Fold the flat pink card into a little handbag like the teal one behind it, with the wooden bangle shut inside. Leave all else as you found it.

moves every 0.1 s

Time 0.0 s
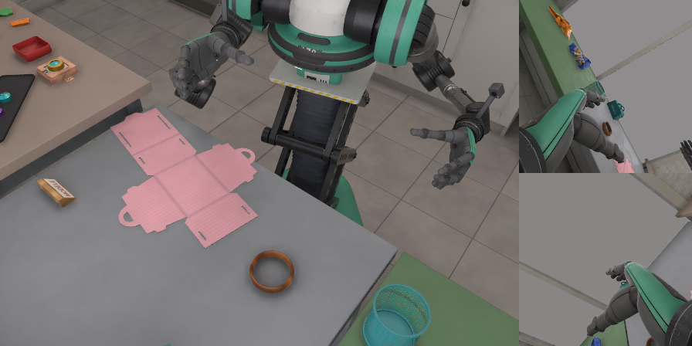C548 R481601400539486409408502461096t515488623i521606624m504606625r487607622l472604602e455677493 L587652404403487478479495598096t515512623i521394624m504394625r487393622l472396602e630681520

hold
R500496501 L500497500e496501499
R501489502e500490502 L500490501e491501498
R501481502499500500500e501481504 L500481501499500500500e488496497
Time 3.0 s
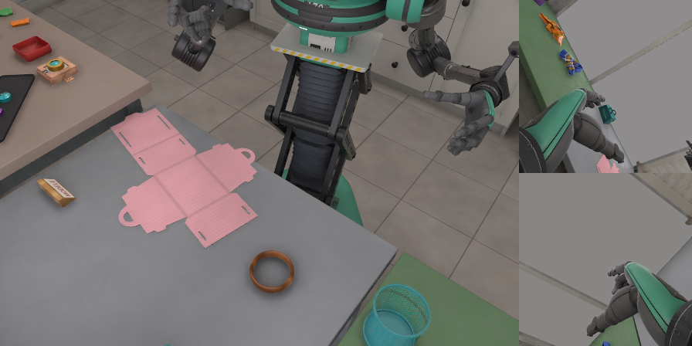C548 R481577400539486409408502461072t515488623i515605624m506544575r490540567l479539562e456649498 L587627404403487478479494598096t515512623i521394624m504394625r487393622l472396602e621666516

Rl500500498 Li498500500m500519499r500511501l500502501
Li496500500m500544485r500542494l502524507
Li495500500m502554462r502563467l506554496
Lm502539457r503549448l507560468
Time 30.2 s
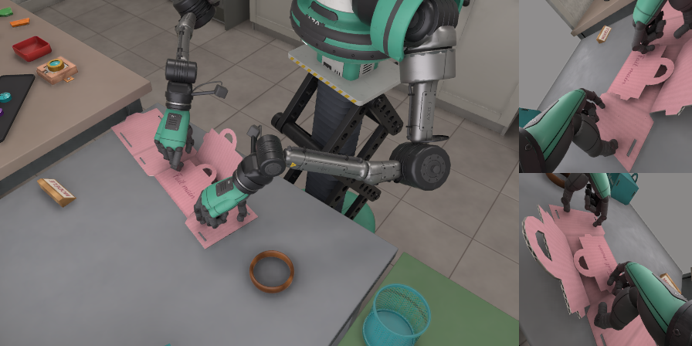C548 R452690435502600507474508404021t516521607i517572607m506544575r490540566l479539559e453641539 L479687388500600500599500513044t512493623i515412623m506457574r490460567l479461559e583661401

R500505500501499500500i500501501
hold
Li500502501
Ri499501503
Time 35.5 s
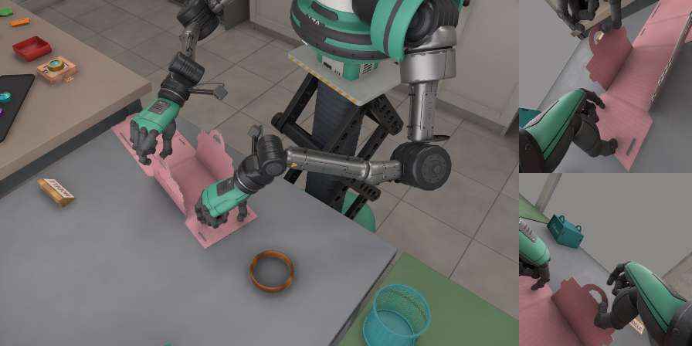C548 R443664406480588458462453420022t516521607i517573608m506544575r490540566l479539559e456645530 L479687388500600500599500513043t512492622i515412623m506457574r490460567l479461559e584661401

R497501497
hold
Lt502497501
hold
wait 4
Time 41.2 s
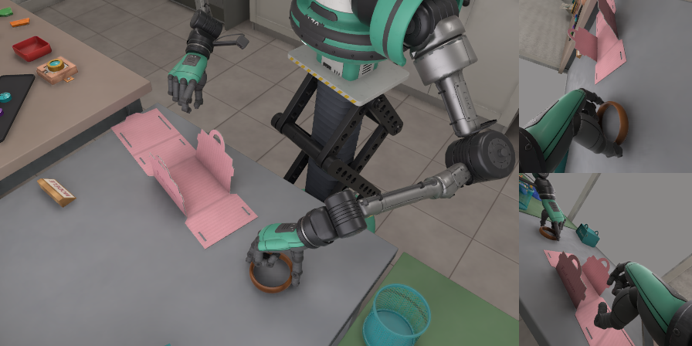C548 R459663448488591459476458413022t516521607i517573608m506544575r490540566l479539559e458627573 L506686356483594472588501452060t515504624i515402625m506457574r490460567l479461559e608647394

Lt500499500i500503501r500500499
Lt500495502i500510502m500500499r500500498l500499499
Lt500488502i501515502m500500497r500500497l500500498
Lt500484502i501515501m500500497r500500497l501500497
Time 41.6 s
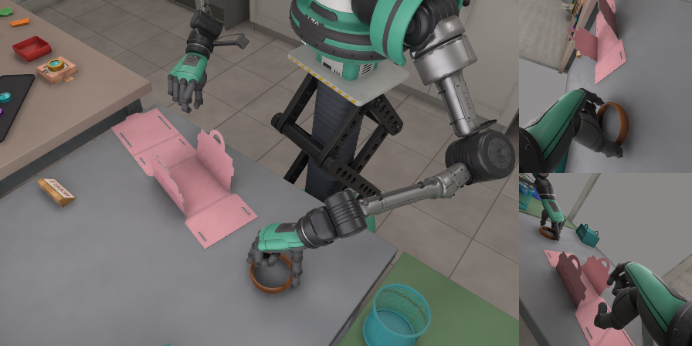C548 R459663448488591459476458413022t516521607i517573608m506544575r490540566l479539559e458627573 L506686356483594472588502452060t515505625i515405626m506457572r490460564l479461558e608647394

Lt500484502m500500497r500500497l501499497
Lm500500497r500500497l501499497
Lm500500497r500500497
Lt501485502i500514502m500500497r500500497l500500498
L500497500
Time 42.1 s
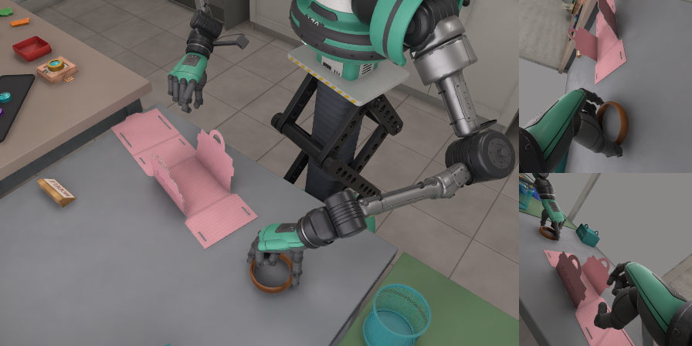C548 R459663448488591459476458413022t516521607i517573608m506544575r490540566l479539559e458627573 L506686356483594472588502452059t515504625i515404625m506456568r490460560l479460554e608647394

L500493500m500500497r500499497l500500498
L498487503500501500500
L492481510500504500500m500500497l500499499
L484481519500509500500
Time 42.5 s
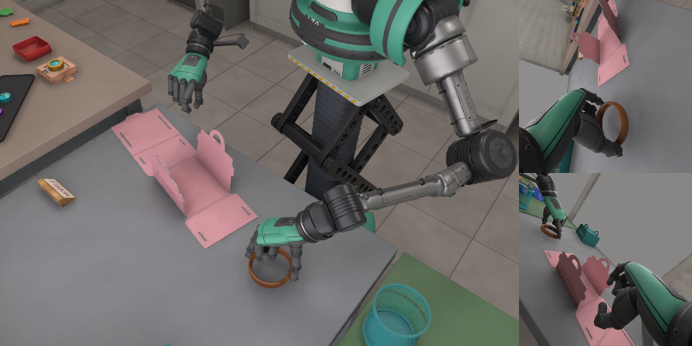C548 R459663448488591459476458413022t516521607i517573608m506544575r490540566l479539559e458627573 L505681358482594472587501450059t515504625i515404626m506456565r490459557l479460552e607646393

L476489530501513500500m500499498r499499499l500499499
L470497537501516500500
L468501539500517500500
L469502537500516500500m500499500r500498499l500499500
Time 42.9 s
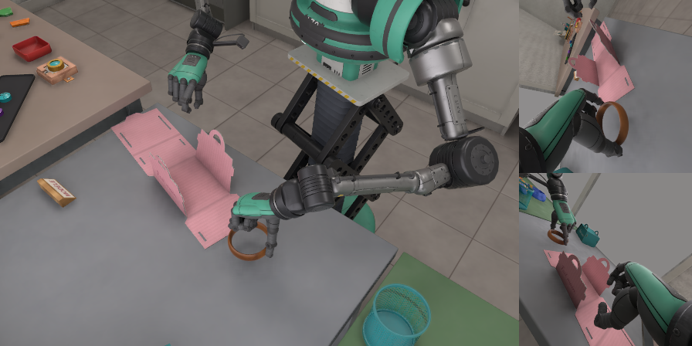C548 R459663448488591459476458413022t516521607i517573608m506544575r490540566l479539559e458627573 L494679372477595477574501433060t515504625i515404626m506455563r490459557l478459551e597648391

L472503534500514501500
L477505528501510501500
L485507519501505500500
L493507510
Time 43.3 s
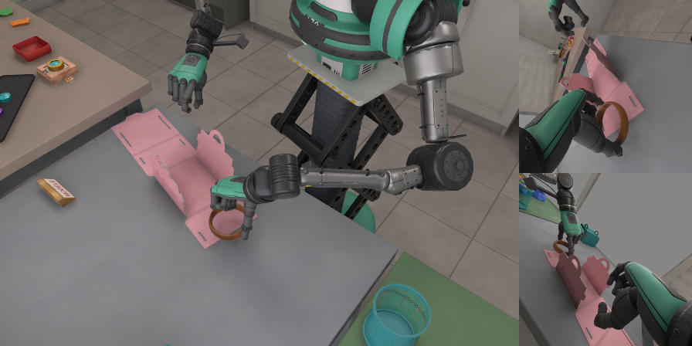C548 R459663448488591459476458413022t516521607i517573608m506544575r490540566l479539559e458627573 L484681384474595481563502423060t515504625i515404626m506455563r490457556l478458551e588652392

hold
L500501501500500501500
hold
hold
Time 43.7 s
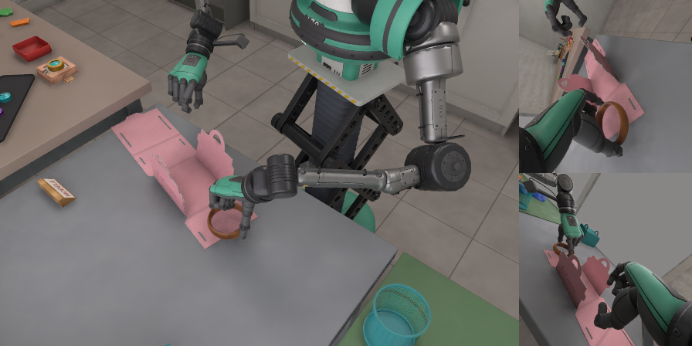C548 R459663448488591459476458413022t516521607i517573608m506544575r490540566l479539559e458627573 L483682385473594481563502423060t515504625i515404626m506455563r490457556l478458551e588652392

L496500505
L492500510
L487501518
L483501524
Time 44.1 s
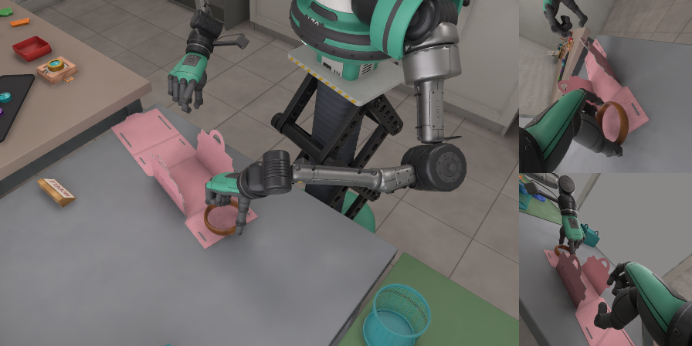C548 R459663448488591459476458413022t516521607i517573608m506544575r490540566l479539559e458627573 L480682389473594481563502423060t515504625i515404626m506455563r490457556l478458551e586653393

L480501528
L478501529
L477501530
L478502530
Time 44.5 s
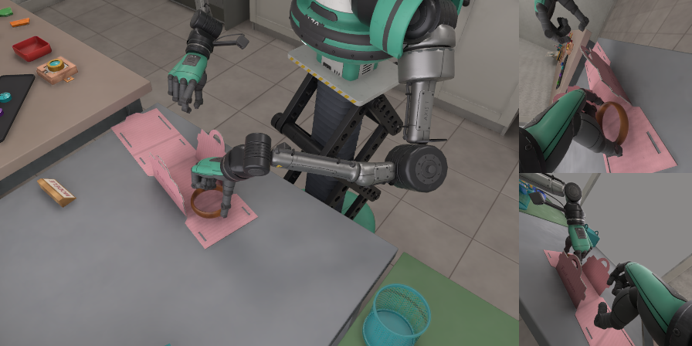C548 R459663448488591459476458413022t516521607i517573608m506544575r490540566l479539559e458627573 L471683401474595481563502423060t515504625i515404626m506455563r490457556l478458551e578656396

L479502528
L481503524
L488504516
L495506508
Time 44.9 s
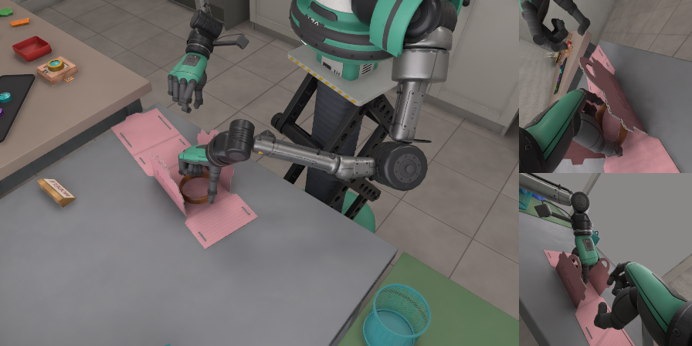C548 R458663448488591459476458413022t516521607i517573608m506544575r490540566l479539559e458627573 L464684410474595481563502423060t515504625i515404626m506455563r490457556l478458551e571658399

L499505502
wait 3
Lt500493501i500508501
Lt500499500i500499500
Lt500501500
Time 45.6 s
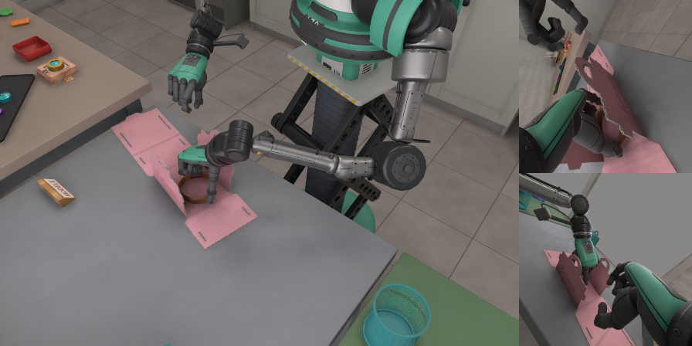C548 R459663448488591459476458413022t516521607i517573608m506544575r490540566l479539559e458627573 L463685411473594481563502423062t515505624i514403626m506455563r490457556l478458551e570658400

Lt500501500i500499500
Lt500502500i500499500
Lt500502500i500498500
hold
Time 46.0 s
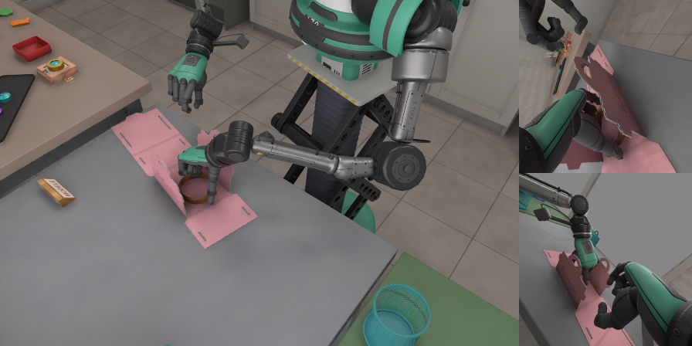C548 R459663448488591459476458413022t516521607i517573608m506544575r490540566l479539559e458627573 L463686411473594481563502423066t515508624i514400625m506455563r490457556l478458551e571658400

hold
Li500499500m500501502r500501502l500501501
hold
L500498500
L500494500l500500501
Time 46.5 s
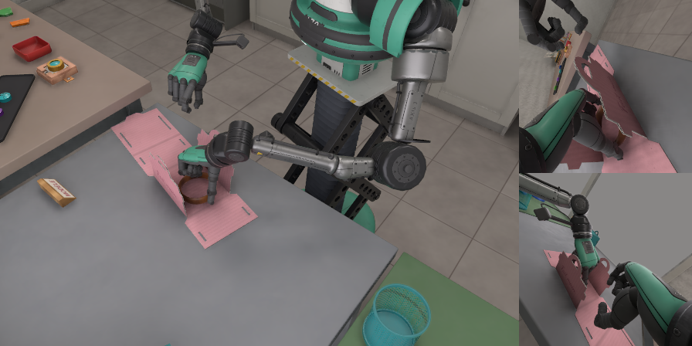C548 R459663448488591459476458413022t516521607i517573608m506544575r490540566l479539559e458627573 L464685411473594481563502423066t515508624i514399625m506456565r490458558l478459552e571658400

L500488500t500494500i500504500m500501510r500502508l501502508
L501482499t500489500i500510500
L506483492t500489498r500501506l501501505
L514489482t501492501i501504501m500499501e510497494
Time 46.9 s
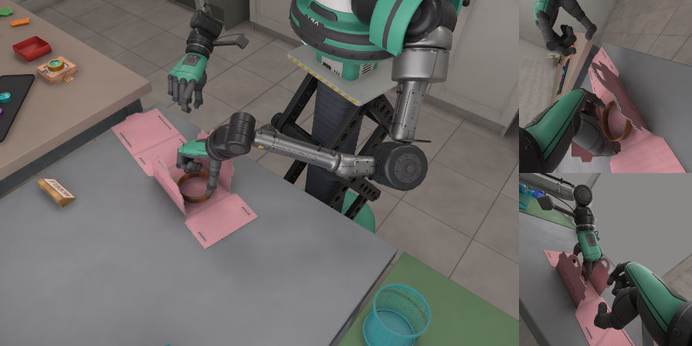C548 R458663448488591459476458413022t516521607i517573608m506544575r490540566l479539559e458627573 L465679409473594481563502423049t515497624i514409626m506457574r490460566l479461560e570657398

L520495474t501473499i502525499m500500497r500499498l500500498
L522498471t500501500i500499499m500500501r500500501l501500500
L523499471t500503494i500498492m500500501r500500501l500500501
L523499471500500499500t500503487i499496485l500500501
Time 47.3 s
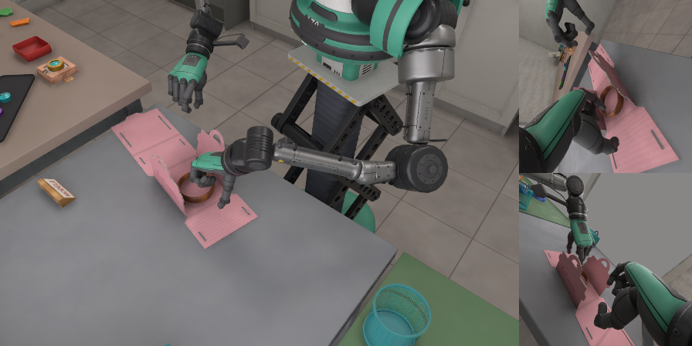C548 R459663448488591459476458413022t516521607i517573608m506544575r490540566l479539559e458627573 L474678397473594481563502423040t516491621i515415622m506457574r490460566l479461560e578655395

L521501473502499498500t501494484i501507483
L517503476505498497500t501491488i502509489
L513506481507496495500t500494497i501506498r500500499
L509509486509494493500t500485496i502514496m500500497r500500497l501500497
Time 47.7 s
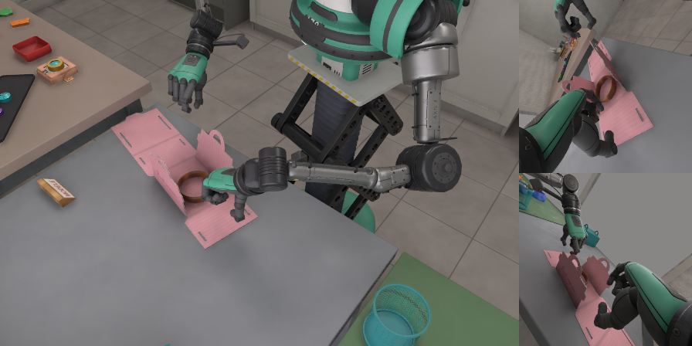C548 R459663448488591459476458413022t516521607i517573608m506544575r490540566l479539559e458627573 L481680388479597487566505425024t516480608i517426609m506456574r490460565l479461560e584653393

L506510489510494492500t500497498i500501498m500500501r500500501l501500500
L504510491511494493500i499498499m500500501r500500501l500500501
L504509491510494493500t500505500i499496501
L503507493508495494500
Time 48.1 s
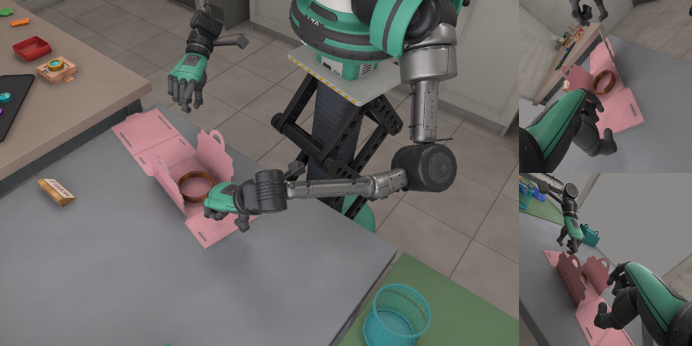C548 R459663448488591459476458413022t516521607i517573608m506544575r490540566l479539559e458627573 L483684384490599500573508432022t516478606i517427608m506456574r490460566l479461560e581653392

L503505495506496496500
L502504497504497497500
hold
L500500499501500500500
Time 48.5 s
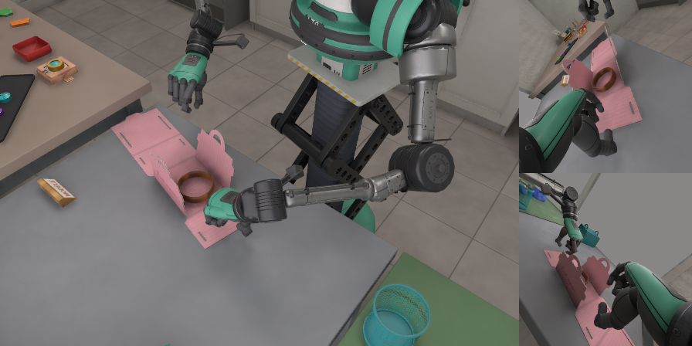C548 R459663448488591459476458413022t516521607i517573608m506544575r490540566l479539559e458627573 L484686384493600505576509435022t516479606i517428608m506456574r490460566l478461560e580653392

hold
L501500500500500500500
hold
L500500500
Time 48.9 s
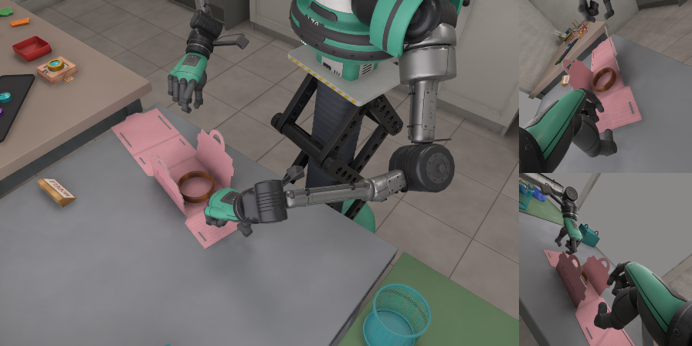C548 R459663448488591459476458413022t516521607i517573608m506544575r490540566l479539559e458627573 L484686383493600506576509435022t516479606i517428608m506456574r490460566l478461560e580653392

R502500498
R505501493500502500500
R510503485499504500500
R516504477498506500500e500531472
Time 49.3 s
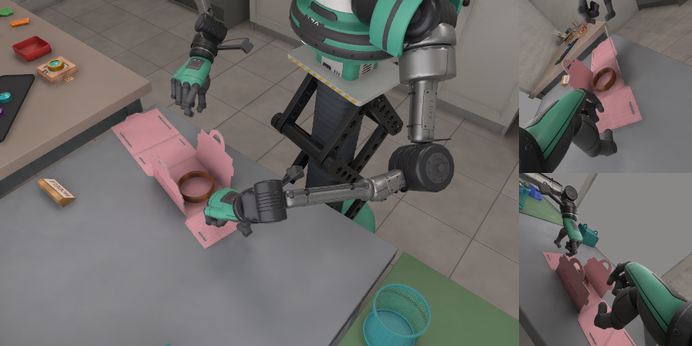C548 R461664444487590459473457414022t516521607i517573608m506544575r490540566l479539559e458632570 L484686383493600505576509435022t516479606i517428608m506456574r490460566l478461560e580653392

R521505471498508501500e503538463
R523505468498509501500e507541457
R521504469498508501500
R515502473498506501500
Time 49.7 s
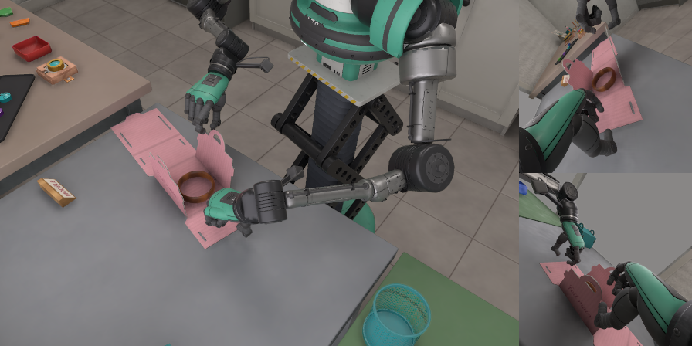C548 R470666431481589458464454419022t516521607i517573608m506544575r490540566l479539559e460647553 L484686383493600506576509435022t516479606i517428608m506456574r490460566l478461560e580652392

R506500480498504501500
R498499488499502500500
R492498493
R490496494
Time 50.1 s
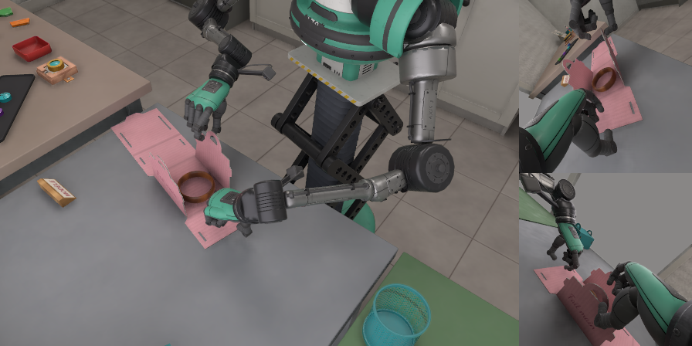C548 R468665426480588458462453420022t516521607i517573608m506544575r490540566l479539559e462651546 L484686383493600506576509435022t516479606i517428608m506456574r490460566l478461560e580652392

R491497493
R493497494
R495498496
hold
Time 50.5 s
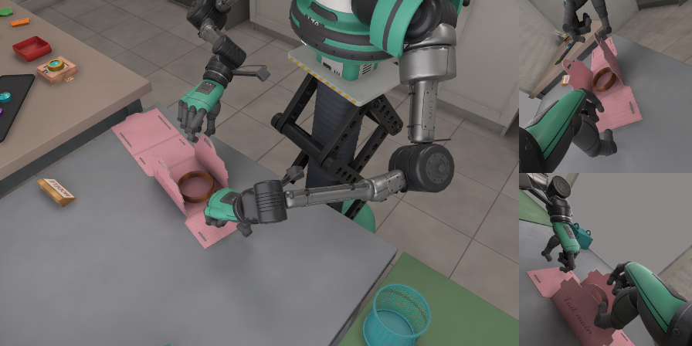C548 R466664424480588458462453420022t516521607i517573608m506544575r490540566l479539559e461650544 L484686383493600506576509435022t516479606i517428608m506456574r490460566l478461560e580652392

hold
hold
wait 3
R500499504 L500503500
R499499509 L500507499
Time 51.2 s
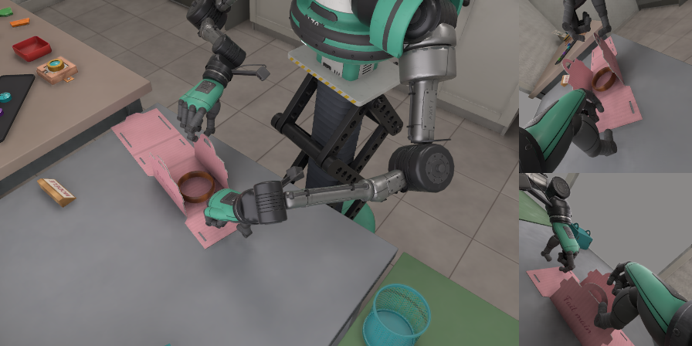C548 R466664425480588458462453420022t516521607i517573608m506544575r490540566l479539559e461650545 L484687383493600506576509435022t516479606i517428608m506456574r490460566l478461560e580653392

R490498517 L500512499
R479497523501500500500 L500513500
R472501525504499499500e489474529 L500512501
R470507521508497497500 L500509501
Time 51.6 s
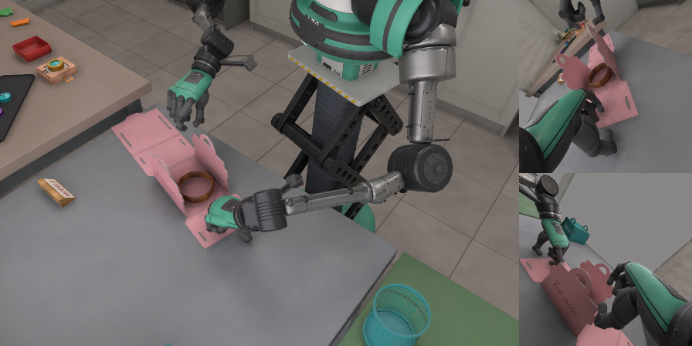C548 R457664434481590461462456418022t516521607i517573608m506544575r490540566l479539559e458644555 L484692383493600506576509435022t516479606i517428608m506456574r490460566l478461560e580654393

R471514514512496495500 L500505500
R473518508515496494500
R475520505516495494500
R475520504516495494500
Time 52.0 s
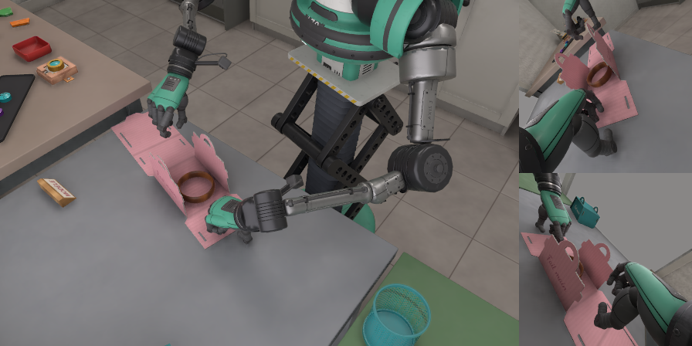C548 R446672438491597479465477409022t516521607i517573608m506544575r490540566l479539559e454636556 L484692383493600505576509435022t517479606i517428608m506456574r490460566l478461560e580654394

R475521504516495494500
R477522504515495494500 Lt500501502i500499500
R483530503512496495500
R489536502508498497500
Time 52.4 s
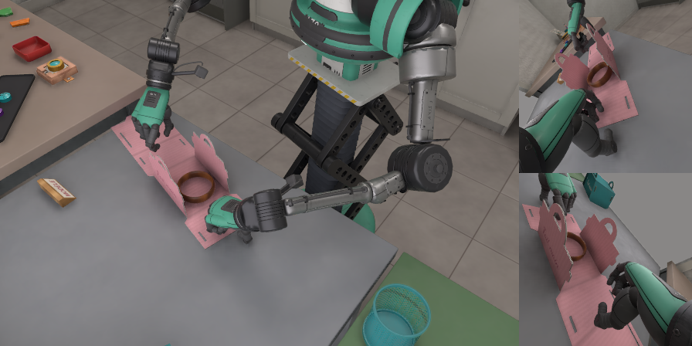C548 R438683441500600498470498405022t516521607i517573608m506544575r490540566l479539559e451634550 L484692383493600505576509435022t517479606i517427608m506456574r490460566l478461560e580654394

R495535501
R499528500
R500519499
R500513500
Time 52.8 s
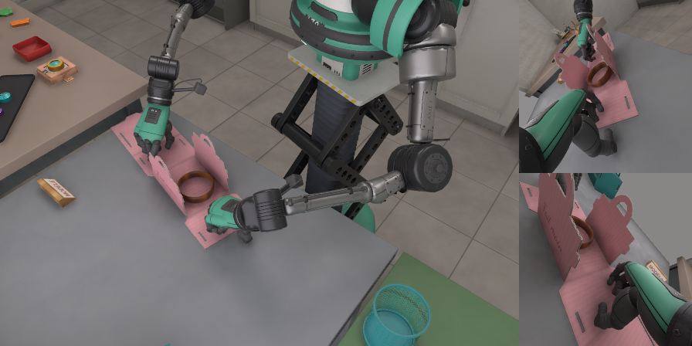C548 R438693441500600500470500405022t516520606i517572607m506544575r490540566l479539559e452637548 L484692383493600505576508435022t516479606i517427608m506456574r490460566l478461560e580654394

R500508500
Rt501501500
Ri500499500m500500499
Rt500503500i500496499m500500497r500500498l500500499
Rt500503500r500500497l500500497 L499503500
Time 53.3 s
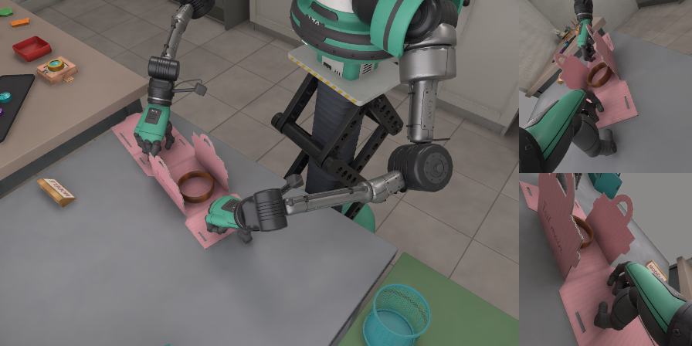C548 R438693441500600500470500405020t516522605i517570606m506544572r490540565l479539558e453638548 L484692383493600505576509435022t516479606i517427608m506456574r490460566l478461560e580654394

R500508500i500498500m500500497 L496502502
Ri500501501m500500497r500500497l501500498 L493502505
R499509500t501501501m500500497l501501498 L492502506t501501501
Rt501500502i500502502r500501498l500501498 L494502506
